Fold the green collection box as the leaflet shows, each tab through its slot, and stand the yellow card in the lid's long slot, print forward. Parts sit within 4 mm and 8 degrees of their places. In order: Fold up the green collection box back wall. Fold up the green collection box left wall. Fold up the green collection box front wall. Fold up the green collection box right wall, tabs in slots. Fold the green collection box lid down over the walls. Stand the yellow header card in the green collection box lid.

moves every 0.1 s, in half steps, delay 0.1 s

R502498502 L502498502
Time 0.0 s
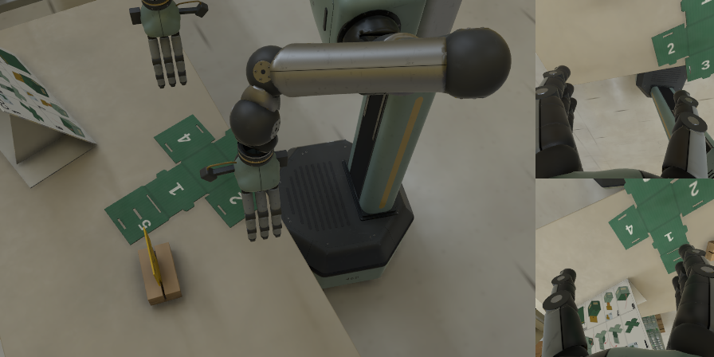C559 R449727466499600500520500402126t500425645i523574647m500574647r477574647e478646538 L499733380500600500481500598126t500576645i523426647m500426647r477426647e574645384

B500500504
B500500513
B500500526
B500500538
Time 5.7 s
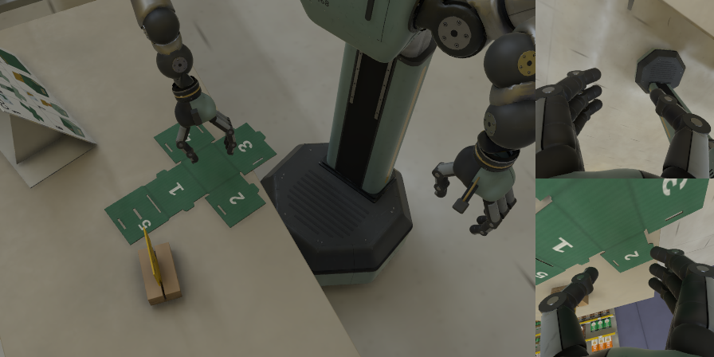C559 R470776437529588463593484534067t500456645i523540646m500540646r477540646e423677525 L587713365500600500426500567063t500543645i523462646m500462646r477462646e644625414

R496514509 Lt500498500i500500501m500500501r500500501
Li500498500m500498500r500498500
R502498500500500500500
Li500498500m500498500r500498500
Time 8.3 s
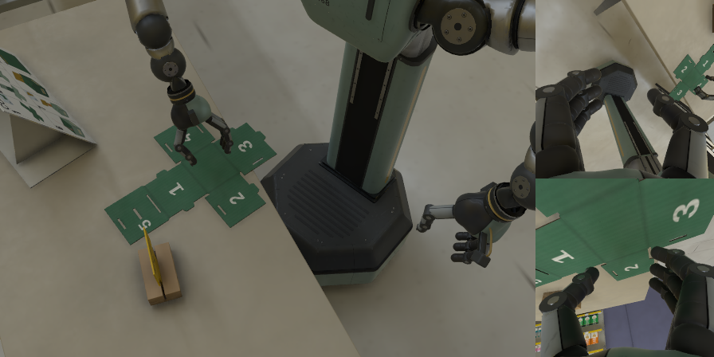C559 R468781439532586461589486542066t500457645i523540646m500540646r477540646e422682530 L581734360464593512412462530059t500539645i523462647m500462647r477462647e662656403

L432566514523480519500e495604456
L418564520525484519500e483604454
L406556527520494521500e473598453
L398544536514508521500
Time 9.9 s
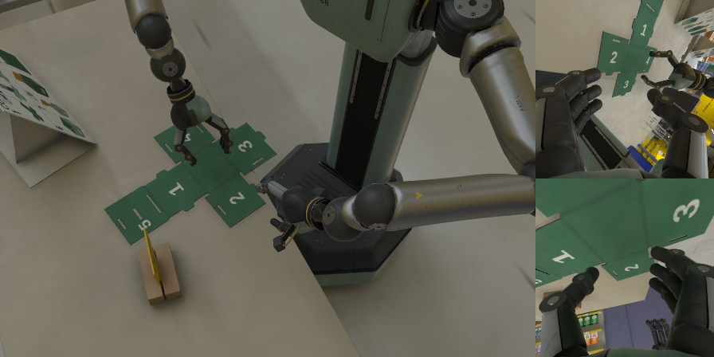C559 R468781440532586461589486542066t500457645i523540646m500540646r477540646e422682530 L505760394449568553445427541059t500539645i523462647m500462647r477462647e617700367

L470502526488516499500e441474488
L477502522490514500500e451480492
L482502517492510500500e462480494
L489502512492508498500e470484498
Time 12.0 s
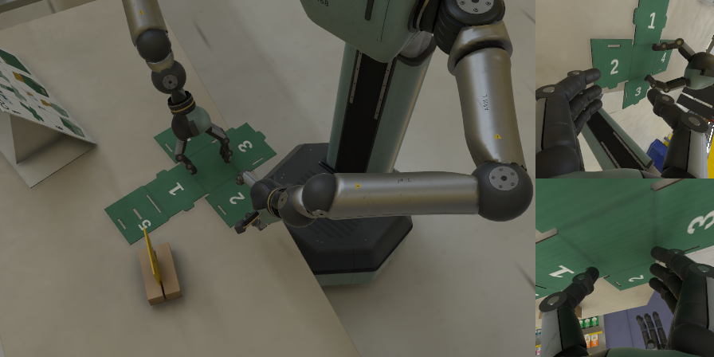C559 R467790438532586461589485542066t500457645i523540646m500540646r477540646e422688528 L494775404459575552453434559059t500539645i523462647m500462647r477462647e597697365

R503522505 L490568516
R502514502 L494554509
L499538504
L500530500
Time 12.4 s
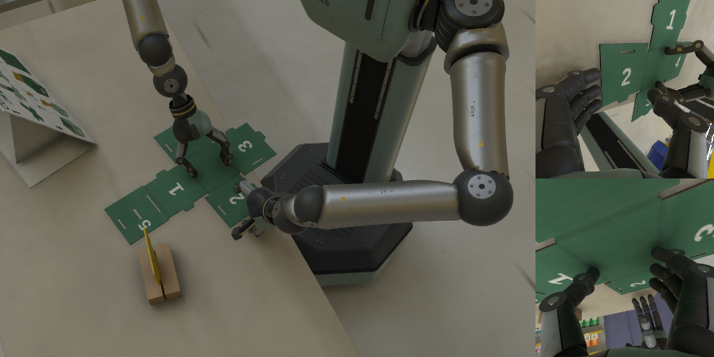C559 R467793438532586460590487542065t500458645i523541646m500540646r477540646e422691527 L492788407459576551453435559059t500539645i523462647m500462647r477462647e592705366

L500528500
Ri500500501 L500514500
hold
L502506502
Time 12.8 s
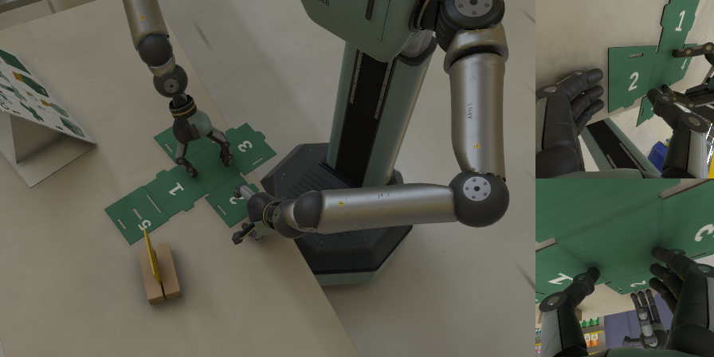C559 R467793438532586461590487542065t500458645i523541646m500540646r477540646e422691527 L492792407459576551453435560056t500539645i523465646m500465646r477465646e591707367

Li500496500m500496500r500497500
Lr500496500
R504512503t500499501 L496506509i500495501m500495501r500495501
R504514503 L490504516i500494501m500494501
Rt500498501 L489504522i500494501r500495501
L489506522m500495501r500495501
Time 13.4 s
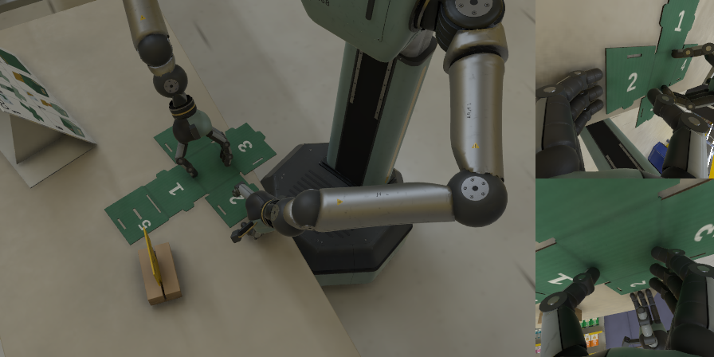C559 R467793438532586461590487542065t500458645i523541646m500540646r477540646e422691527 L491792408459576550453435560057t500539645i523464646m500464646r477464646e590707367

R504516503 L492502519i500495500
Ri500501501 L495498515
L495492513m500497500
L498486512i500498501
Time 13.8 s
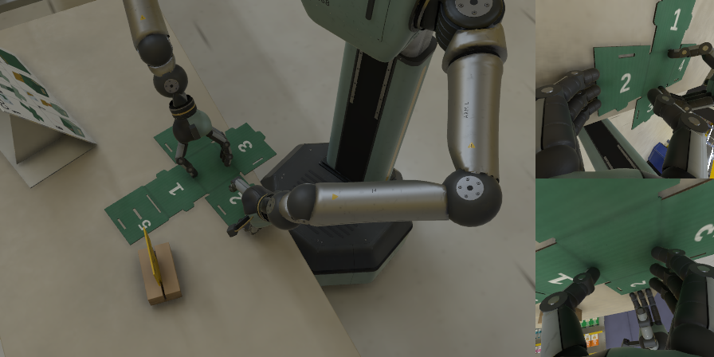C559 R467793438531586461590487542065t500458645i523541646m500540646r477540646e422691527 L489791410460577550453436560061t500539645i523460646m500460647r477460647e588707367

L498476512i500502500m500501500r500502500
L496466511i500504500m500503500r500504500
Rt500497500 L491458514i500506500m500505500r500506499
L487452522i500507500m500506500r500507499e488480498
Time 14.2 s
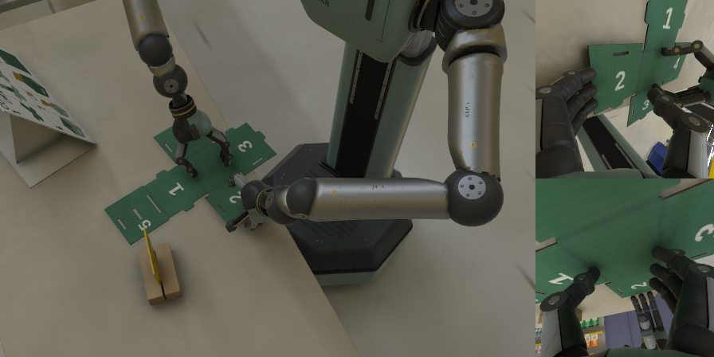C559 R467793438531586461590487542064t500458645i523541646m500540646r477540646e422691527 L489787412460577550452436560065t500539645i523457647m500456647r477456647e589705366

L482450527i500509500m500507500r500508499e486476497
L479456530m500508500r500510499e486482499
Rt500497501i500501502 L484474527i500510499m500509500r500510499e485498501
Li500510499m500509500r500510500
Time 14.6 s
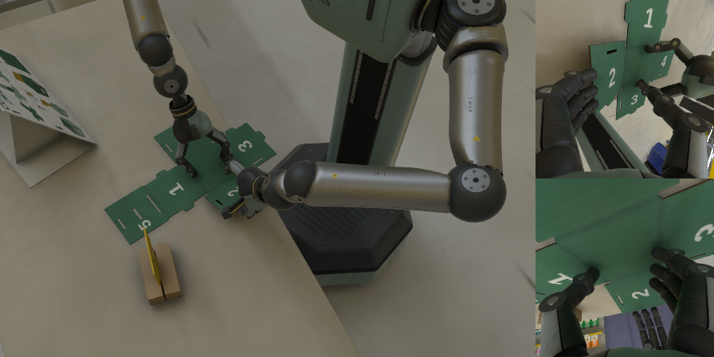C559 R467793438531587461590487542065t500457645i523541646m500540646r477540646e422691527 L486777414460577549452436560063t500539645i523458647m500458647r477458646e587700366

Lr500508500
Lm500506500r500507500
Li500505500
Ri500502501 L493506515m500503501r500504501
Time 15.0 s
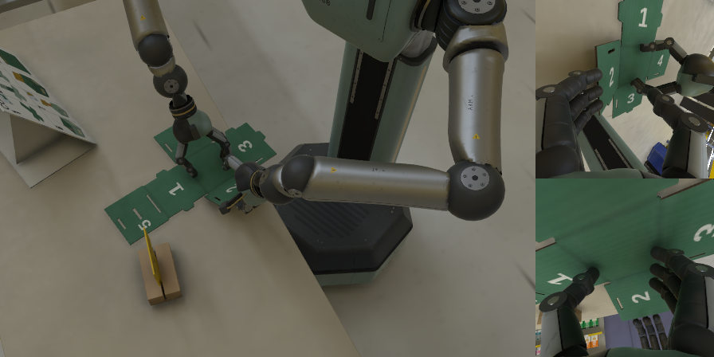C559 R467792438532587461589486542065t500457645i523540647m500540646r477540646e422690527 L486775415460577549452437560057t500539645i523465646m500464646r477464646e586699366

Li500502501m500502501r500503501
Lm500501501r500502501
R502500502 L499502506i500501501m500500501r500501501
R500472502i500503501 L508496489i500500501m500500501
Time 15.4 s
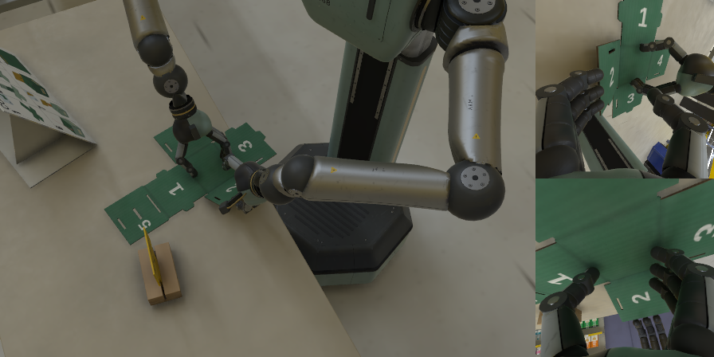C559 R467792438532587461589486542066t500457645i523540647m500540646r477540646e422690527 L486775415460577549452436560056t500539645i523465646m500465646r477465646e586699366

R492450498500506492500i500501500 L516500473m500499501r500499501
R482448498502516482500t500501500i500499499 L522516466i500498500m500498500r500497500
R472462496505524477500 L522540466i500497500m500497500r500497500
R466476495506526473500t500502499 L517560469
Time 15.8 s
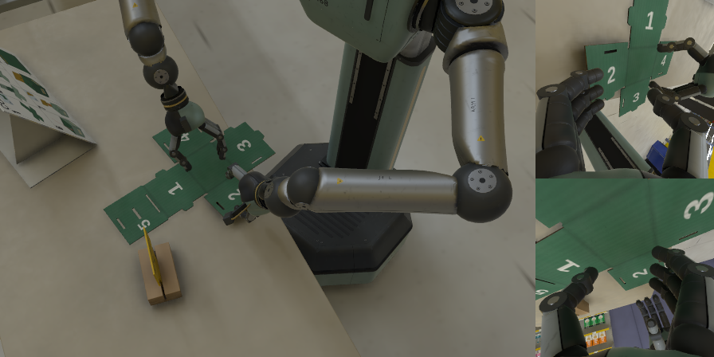C559 R464784438536584460591478535067t500455645i523541647m500540646r477540646e422688532 L489778409459576551453435560057t500539645i523465647m500464647r477464647e590700365

R464484495504526472500 L506564481
R464488497504526472500 L496554497r500499500
R466488497503526474500 L487532512
R466486497503526474500 L483514523
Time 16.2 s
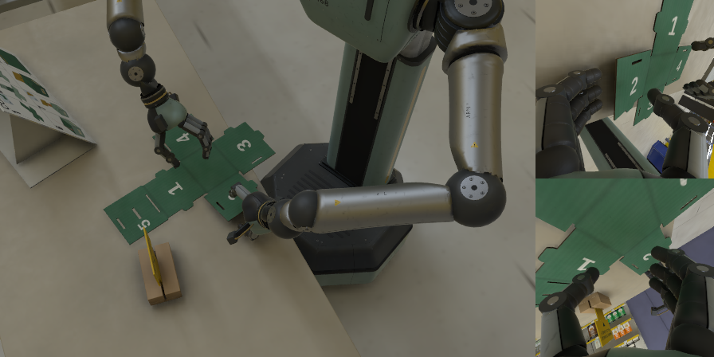C559 R456780436545577455589458516066t500457645i523541647m500540646r477540646e422689538 L489790406460576551453435559059t500539645i523463647m500462647r477463647e590705366

R468486497503524474500e500504510 L479500530
R466488495503524474500 L479494530
R464488495505526475500 L482486527
R468488495505526475500 L488470520
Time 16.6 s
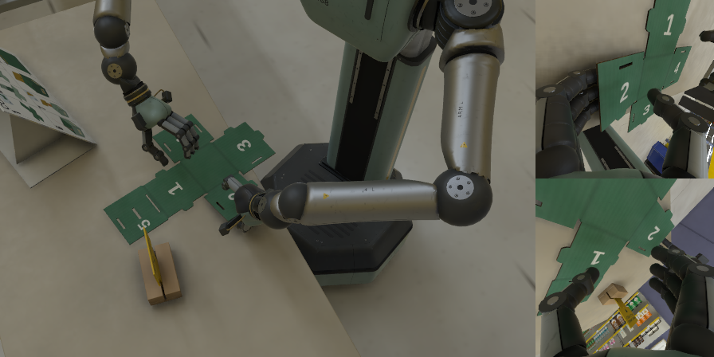C559 R448777435550569448580440498066t500457645i523541647m500540646r477540646e423690541 L484790412459576551453435559059t500539645i523463647m500462647r477463647e585707367

R468486495503526474500 L491452514
R468488497503526474500 L494442511
R468488497503526474500 L496434509
R468486495503526474500 L496432511
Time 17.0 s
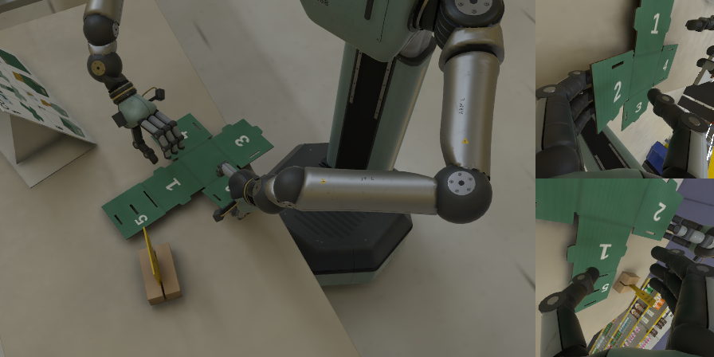C559 R441774434552561440565426482066t500457645i523541647m500540646r477540646e424693545 L482780415459576551453435559059t500539645i523463647m500462647r477463647e584704367

R466492497503526474500 L491430514
R462502498503524474500 L488432518
R460526504504518480500 L493448515
R461554508502510490500 L499476506
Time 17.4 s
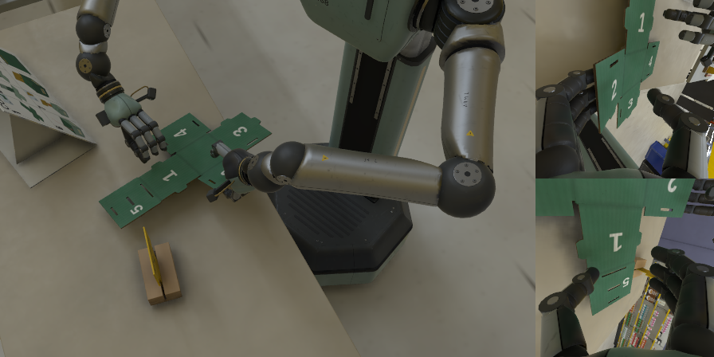C559 R432774433551552432545416469066t500457645i523541647m500540646r477540646e424697547 L479765418459576551453435559059t500539645i523463647m500462647r477463647e583697366

R476562505 L502494502
R500546492 L502498500
R519524479
R526510475
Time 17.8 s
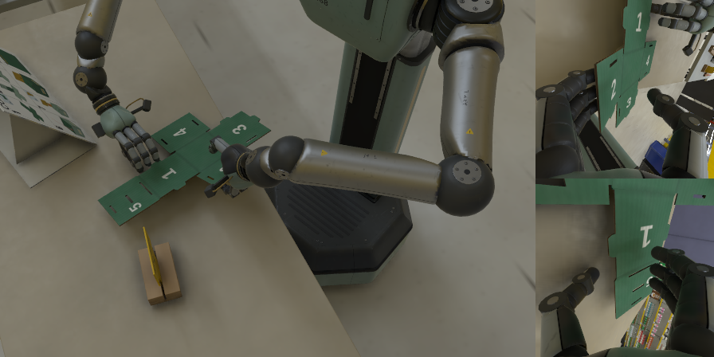C559 R429785433551551431541415468066t500457645i523541647m500540646r477540646e424703543 L479764418459576551453435559059t500539645i523463647m500462647r477463647e582696366

R529500471
R529498469
R529498469e496502471
R529498469
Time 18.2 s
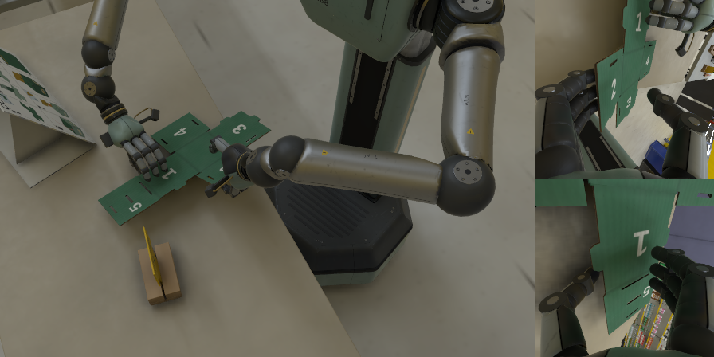C559 R434786426551551431542415467065t500457645i523541647m500540646r477540646e424705539 L479763418459576551453435559059t500539645i523463647m500462647r477463647e582696366

R521498476
L502498500
R504498499
hold
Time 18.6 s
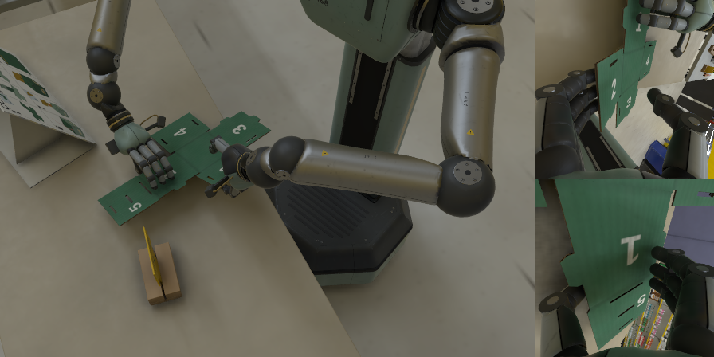C559 R437786422551552431542415467065t500457645i523541647m500540646r477540646e424705536 L479763418459576551453435559059t500539645i523463647m500462647r477463647e582696366

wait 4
R504498501
hold
hold
R502498500
L504504499
L509530494
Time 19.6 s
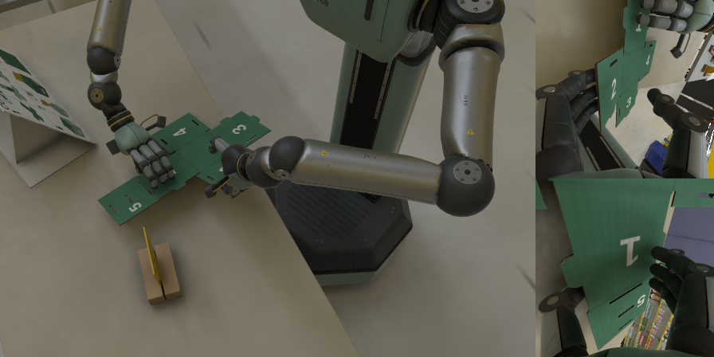C559 R438786422551551431542415467065t500457645i523541647m500540646r477540646e424705536 L479764418459576551453435559059t500539645i523463647m500462647r477463647e582696366

L513556486e504518501
L516566483
L515566485
L515562487
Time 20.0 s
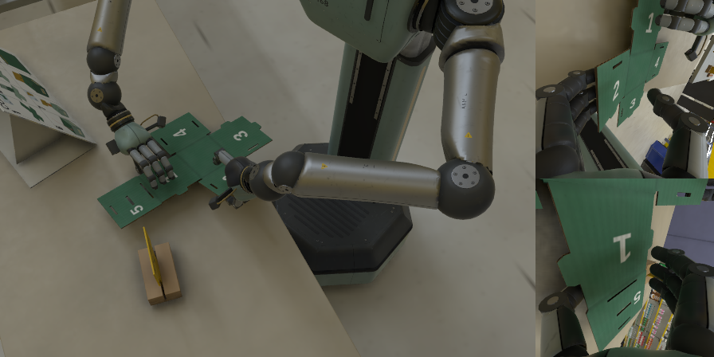C559 R438786422551552431542415467065t500457645i523541647m500540646r477540646e424705536 L481774416459576551453435559059t500539645i523463647m500462647r477462647e583700366

Rt500500501 L520560484
L533536470
L548512457
L549480459
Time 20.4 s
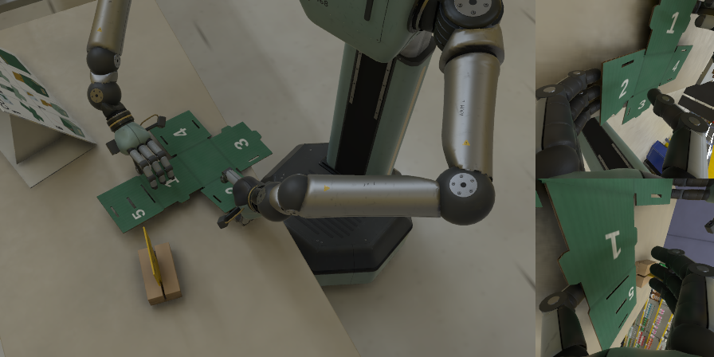C559 R438786422551551431542415467065t500458645i523541647m500540646r477540646e424705536 L486786411459576551453435559059t500539645i523463647m500462647r477462647e587705367

Rt500499500 L540456474
L518436500
L496432528
L470456557
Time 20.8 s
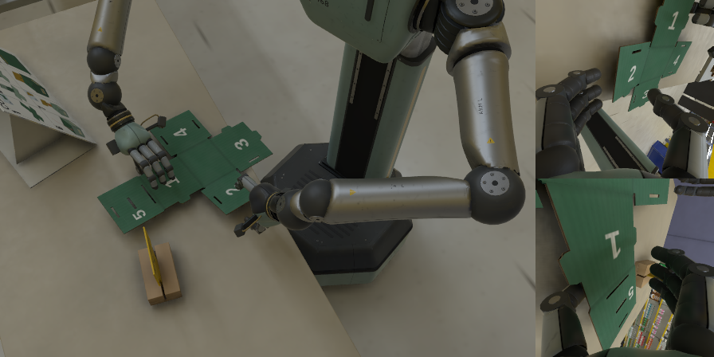C559 R438786422551552431542415467065t500457645i523541647m500540646r477540646e424705536 L493778406459576551453435559059t500539645i523463647m500462647r477462647e596700365

Rt500500499 L453488580
L447504587
L445506587
Rt500499500 L447510585
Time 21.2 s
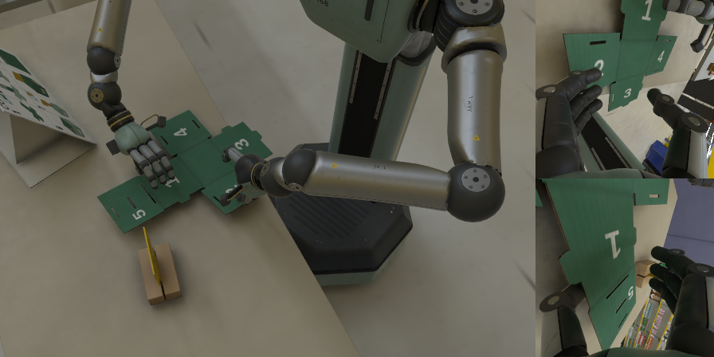C559 R438786422551551431542415467065t500458645i523541647m500540646r477540646e424705536 L484773421459576551453435559059t500539645i523463647m500462647r477462647e585700366

L451514578
L462526564e438520522
L474538544
L481544533
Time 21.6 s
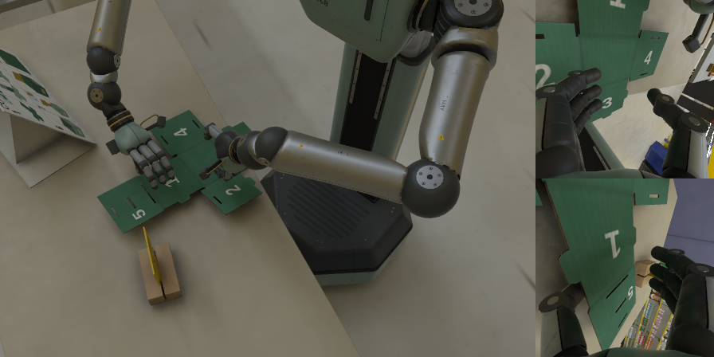C559 R438786422551551431542415467065t500457645i523541647m500540646r477540646e424705536 L474777437459576551453435559059t500539645i523463647m500462647r477462647e570705370

L485546523
L493540515
L499534506
L502530500
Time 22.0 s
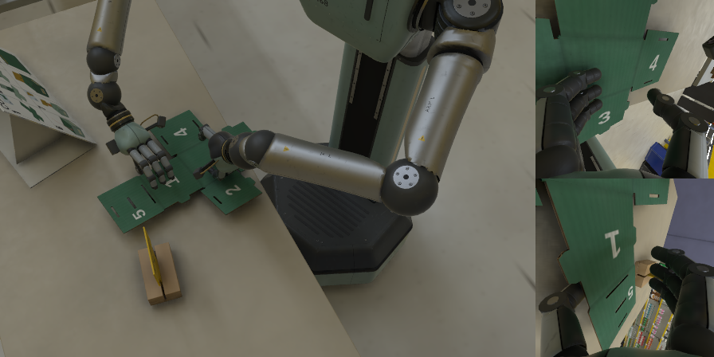C559 R438786422551551431542415467065t500457645i523541647m500540646r477540646e424705536 L470787443459576551453435559059t500539645i523463647m500462647r477462647e565711374

L502530500
L504520501i500498500
Li500497500
Rt500500501 Li500495500r500496500
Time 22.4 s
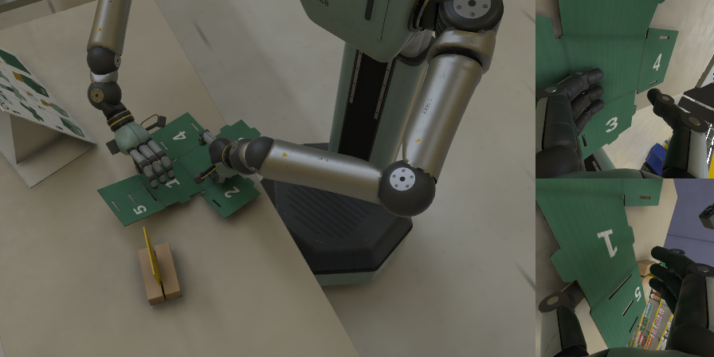C559 R438786422551551431542415468066t500457645i523541647m500540646r477540646e424705536 L470791443459576551453435560056t500539645i523466646m500466646r477465646e564713375

Li500494501m500495501r500495501
R502498500i500498499m500498500r500498500 Li500493501m500494501
R505492507494494507500i500495500m500495500r500495500 L504512503i500492501m500493501r500494501
R505486513489486514500i500495500 L504514503i500492501m500493501r500493501
R505482517488482518500i500495500m500495500r500495500 Li500491501m500492501
